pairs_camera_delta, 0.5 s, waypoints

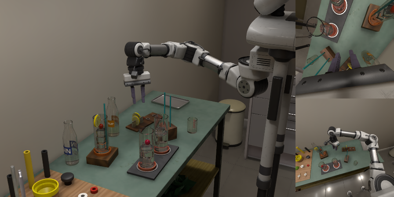R -40 8 1626, 8 96 28, -98 12 -15, 28. Base. Camera 1701, -1 -92 -39

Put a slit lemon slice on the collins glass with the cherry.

position x=-22 y=-11 z=+158 rotation rx=-5.6 ry=-27.5 rz=-12.5 | base forward=+0 left=+0 turn_left=+0.0
